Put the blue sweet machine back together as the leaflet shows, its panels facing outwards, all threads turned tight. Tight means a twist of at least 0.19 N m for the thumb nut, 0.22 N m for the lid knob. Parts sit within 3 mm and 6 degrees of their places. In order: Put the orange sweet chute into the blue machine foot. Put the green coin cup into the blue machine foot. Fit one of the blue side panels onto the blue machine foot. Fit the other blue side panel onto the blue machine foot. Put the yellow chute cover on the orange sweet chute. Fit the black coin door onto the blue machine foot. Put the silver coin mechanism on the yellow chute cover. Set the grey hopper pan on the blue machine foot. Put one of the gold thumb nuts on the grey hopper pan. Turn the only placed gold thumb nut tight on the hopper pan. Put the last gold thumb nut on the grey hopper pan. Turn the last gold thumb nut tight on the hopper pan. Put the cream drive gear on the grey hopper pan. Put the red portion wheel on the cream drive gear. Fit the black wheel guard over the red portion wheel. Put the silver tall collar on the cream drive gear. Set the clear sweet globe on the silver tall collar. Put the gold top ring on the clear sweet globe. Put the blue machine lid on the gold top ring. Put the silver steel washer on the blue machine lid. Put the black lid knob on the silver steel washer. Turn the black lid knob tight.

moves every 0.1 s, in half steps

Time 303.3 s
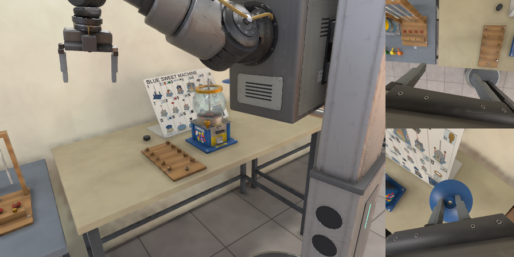C522 R548573600466594504510499599027e622492564 L429534424481598508591514539110e438461358

R454446396500460500500
R447452396500462500500
R441454398498464499500
R436458400498466499500e454462493
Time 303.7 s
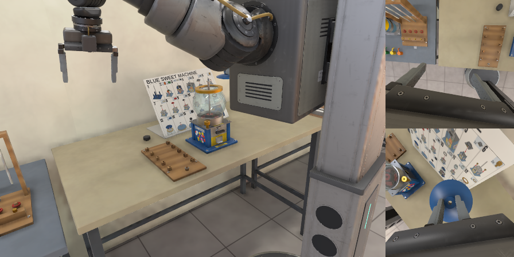C522 R538563580466594495484499599027e619486563 L429534424481598508591514539110e438461358

R433460400497468501500e446462491
R432462402500470500500
R432460402500470500500
R435462401500474500500
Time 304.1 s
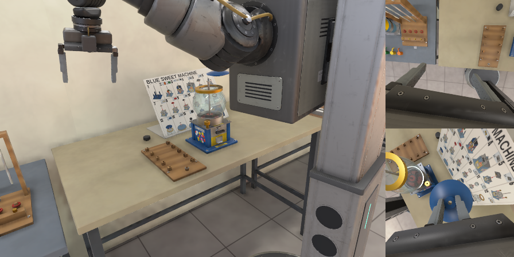C522 R525555561469594488464499593027e608479561 L429534424481598508591514539110e438461358

R437464398497476501500
R441466398497478501500
R447470404499480502500
R459476421500484500500e450474480
